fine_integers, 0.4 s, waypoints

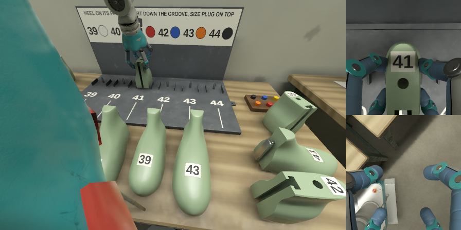R 383 -325 225, 31 -1 -95, -72 -66 -23, 65, tips 0 -40 123, 39 0 123, 0 39 123, -39 0 123. L 358 553 117, 25 24 -94, 97 -5 25, 43, tips 0 27 122, 28 0 122, 0 -29 123, -28 0 122. Base. Head 51 43. Camera 128 65 311, 46 57 -68, 78 -63 0
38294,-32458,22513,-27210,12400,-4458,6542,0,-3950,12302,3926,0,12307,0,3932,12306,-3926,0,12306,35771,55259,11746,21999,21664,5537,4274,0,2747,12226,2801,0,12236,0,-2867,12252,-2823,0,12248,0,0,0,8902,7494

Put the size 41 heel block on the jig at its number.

38356,-32487,22474,-27350,12331,-4362,6609,0,-3938,12301,3960,0,12311,0,3961,12311,-3960,0,12311,35767,55305,11819,21998,21667,5438,3532,0,2858,12227,2904,0,12238,0,-2974,12250,-2927,0,12249,-40,4,-1,8804,7494
